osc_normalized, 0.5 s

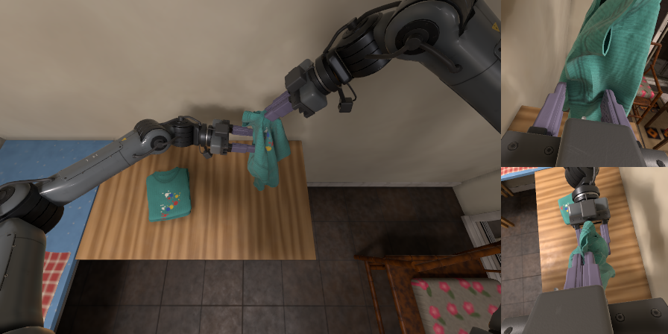R 521 -50 561, 0 65 -76, 100 0 0, 3. L 538 -5 413, 0 -98 -21, -100 0 1, 48. Base. Head 0 66. Camera 220 0 926, 41 0 -91, 0 -100 0

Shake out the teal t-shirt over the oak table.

[0.000, 0.000, 0.000, 0.000, 0.000, 0.000, 1.00, 0.000, 0.000, 0.000, 0.000, 0.000, 0.000, -0.02, 0.000, 0.000, 0.000, 0.000, 0.000]
